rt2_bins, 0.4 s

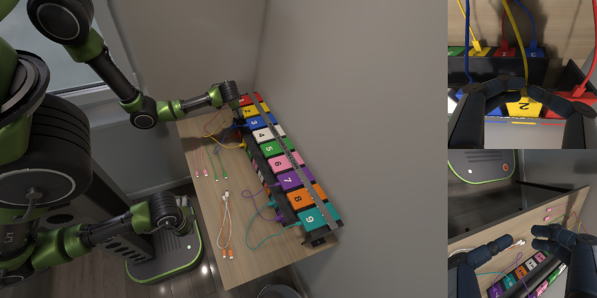R 228 -157 121, 24 53 -81, -1 84 55, 25, tips 0 -22 129, 12 20 130, -12 20 131. L 582 233 133, 33 -4 -94, 9 100 -1, 4, tips 0 15 128, 12 -4 129, -12 -8 129. Base. Camera 254 -456 910, 20 54 -82, 94 -33 1

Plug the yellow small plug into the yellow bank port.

0 128 128 128 128 128 128 205 128 128 128 128 128 128 128 128 128 130 128 128 129 128 127 255 128 128 128 128 128 128 128 128 128 128 128 128
